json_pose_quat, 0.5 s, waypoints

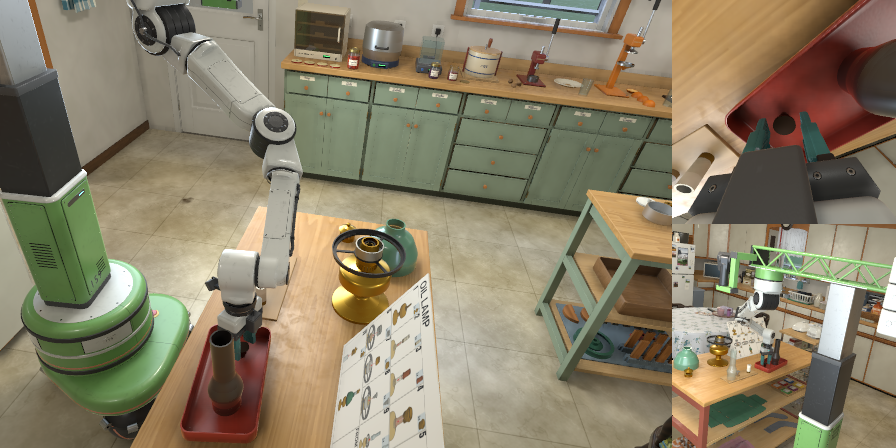R 604 -447 42, 0 0 -100, -40 -92 0, 45. Base. Camera 782 -1097 840, 0 83 -56, 99 6 9
{"arm": {"position": [0.604, -0.447, 0.042], "rotation": [0.002, 0.979, -0.205, 0.002], "gripper": 0.045}, "base": [0.000, 0.000, 0.000]}

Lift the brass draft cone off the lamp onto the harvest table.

{"arm": {"position": [0.666, -0.397, 0.149], "gripper": 0.060}}
